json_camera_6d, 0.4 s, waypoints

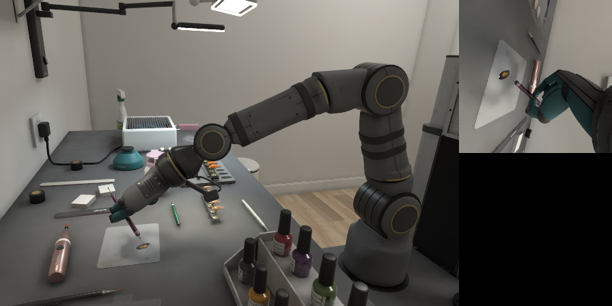R -197 116 565, -62 53 58, -55 24 -80, 0, tips 15 29 90, 16 45 91, 6 38 54. Base. Camera 1093, 4 -95 -31
{"arm": {"position": [-0.197, 0.116, 0.565], "rotation": [0.562, 0.815, -0.142, -0.549, 0.239, -0.801], "gripper": 0.000, "thumb": [0.015, 0.029, 0.090], "index": [0.016, 0.045, 0.091], "middle": [0.006, 0.038, 0.054]}, "base": [0.000, 0.000, 0.000]}

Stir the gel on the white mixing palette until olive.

{"arm": {"position": [-0.201, 0.125, 0.565], "rotation": [0.562, 0.815, -0.142, -0.549, 0.239, -0.801], "gripper": 0.000, "thumb": [0.015, 0.032, 0.089], "index": [0.016, 0.041, 0.090], "middle": [0.006, 0.038, 0.054]}, "base": [0.000, 0.000, 0.000]}
